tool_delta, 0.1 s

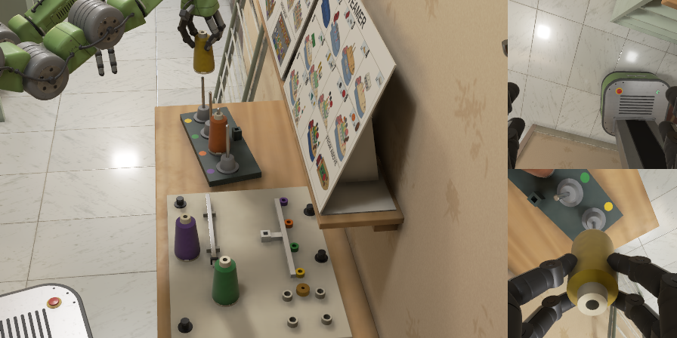R -120 883 1680, 4 99 9, -92 1 39, 25, tips 19 -20 146, 18 21 146, -18 19 145, -18 -19 145. L -424 1017 1824, 0 100 0, 38 0 -92, 126, tips 18 74 147, 18 -74 147, -18 -74 147, -18 74 147. Base. Camera 1144, 1 61 79, 100 -1 0

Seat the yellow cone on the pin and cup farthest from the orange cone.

R501500508500500500485t499514495i502480492m502482493r502519492 L500501500 B500500500
